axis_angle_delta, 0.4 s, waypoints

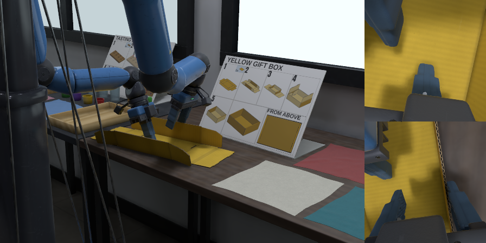R 498 -21 71, -8 34 -94, 100 5 -6, 61. L 421 24 19, 2 -38 -93, -100 -6 0, 0. Base. Camera -770 -973 553, 77 56 -29, 59 -81 1

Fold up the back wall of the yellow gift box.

right position: -1.5 -0.1 -0.5; rotation: -0.05 1.00 0.07 0.6; gripper: 6.1
left position: 0.0 0.0 -1.0; rotation: 0.90 0.03 -0.43 0.2
base: 0.0 0.0 0.0
